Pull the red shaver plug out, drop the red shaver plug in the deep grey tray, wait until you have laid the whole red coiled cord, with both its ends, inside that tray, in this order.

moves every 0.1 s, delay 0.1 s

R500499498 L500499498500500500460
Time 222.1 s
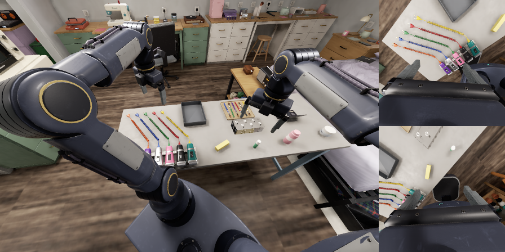C552 R565599330500600500580500440110e575541252 L460595362500600500580500440110e447535285

L503505497500498500460
L507514494500494500460
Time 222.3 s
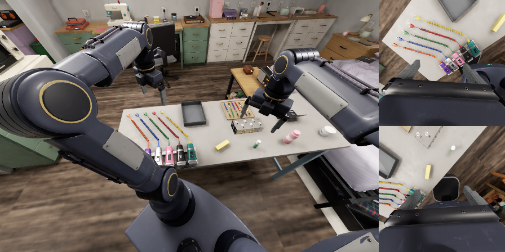C552 R565599330500600500580500440110e575541252 L460595362500600500580500440110e447535285

L512525490500489500500
L516535487500485500460
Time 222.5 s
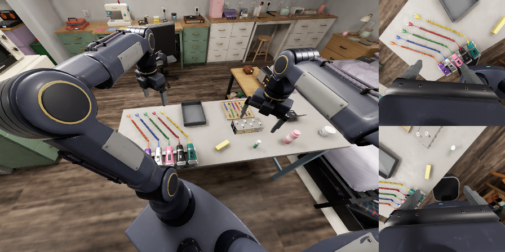C552 R565599330500600500580500440110e575541252 L462599361500600500583500445092e447535284

L519541485501483500460
L520544484501482500466
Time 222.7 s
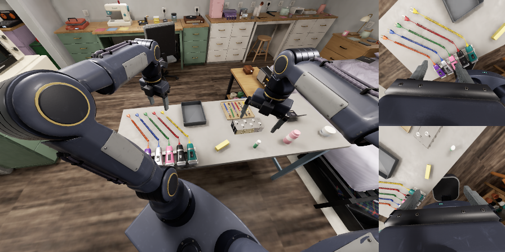C552 R565599330500600500580500440110e575541252 L465607358500600499589500455063e447535284

L520545483500481500500
L521545483500481500500
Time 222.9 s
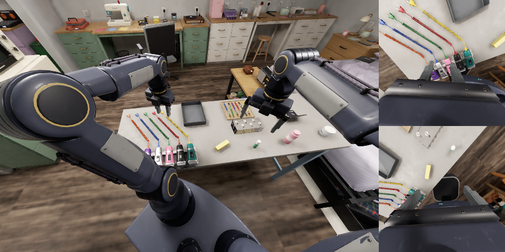C552 R565599330500600500580500440110e575541252 L470616355500600500594500467036e447535284

L521547483500481499500
L521545484500481499500
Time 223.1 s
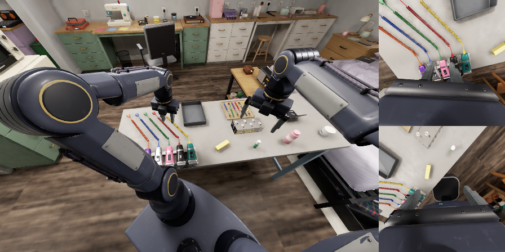C552 R565599330500600500580500440110e575541252 L474626352499600500598501480036e447535286

L520544484500482500500
L519541485501483500500
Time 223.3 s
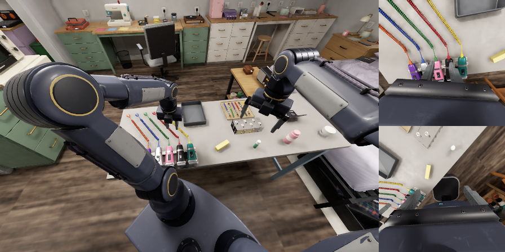C552 R565599330500600500580500440110e575541252 L478636349500600499600500494036e448535289

L516535487501485500500
L512526490500489499500
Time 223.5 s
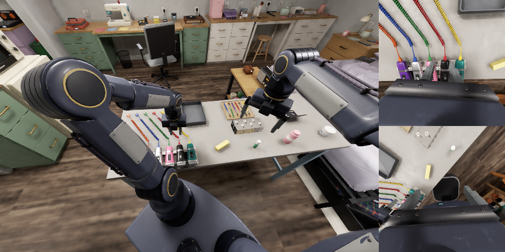C552 R565599330500600500580500440110e575541252 L482644346499600500600500505036e449535294

L507515493500493499500
hold
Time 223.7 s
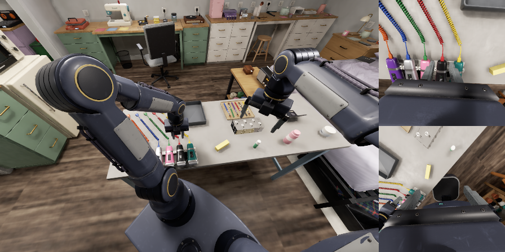C552 R564599330500600500580500440110e575541252 L484649345500600500599500512036e450536299

L501500498
hold
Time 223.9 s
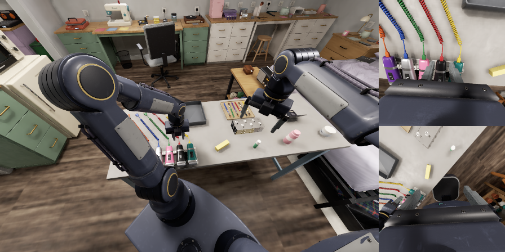C552 R564599330500600500580500440110e575541252 L484650344500600500599500514036e451536300

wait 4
L500499498
hold
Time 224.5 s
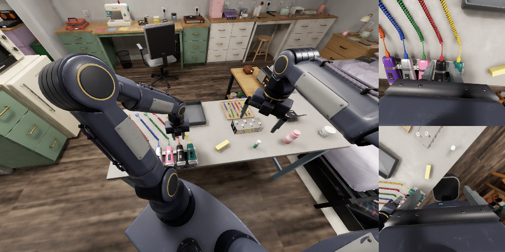C552 R564599330500600500580500440110e575541252 L485650344500600500599500514036e451536300

hold
L500499499
L500501499
L499509500
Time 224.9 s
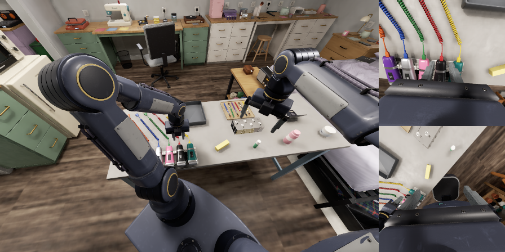C552 R564599330500600500580500440110e575541252 L485650344500600500599500514036e450536300

L499518500
L499524500500500501500
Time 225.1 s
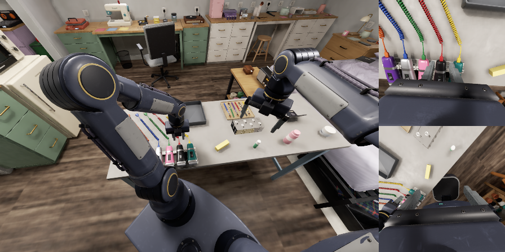C552 R564599330500600500580500440110e575541252 L484651344500600500599500514036e451536301

L500524500
L500524499
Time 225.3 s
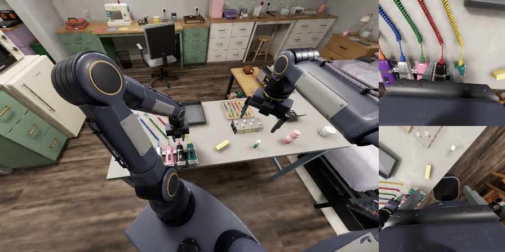C552 R564599330500600500580500440110e575541252 L484657345500600500599500514036e452538306

L500523499
L500520499
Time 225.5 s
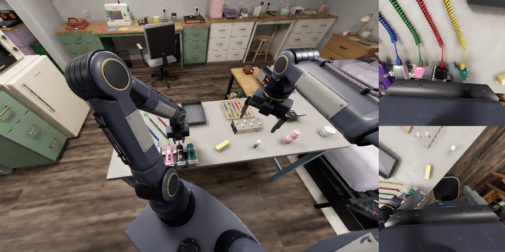C552 R564599330500600500580500440110e575541252 L484662345499600499599501514036e454539311

L500516499
L500509499
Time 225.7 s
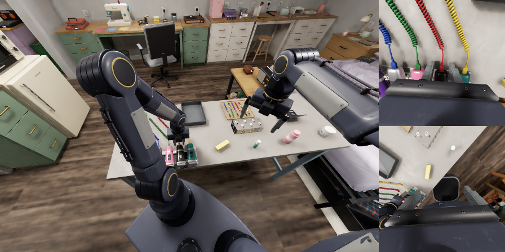C552 R564599330500600500580500440110e575541252 L484666345499600500599501514036e455541316

hold
hold
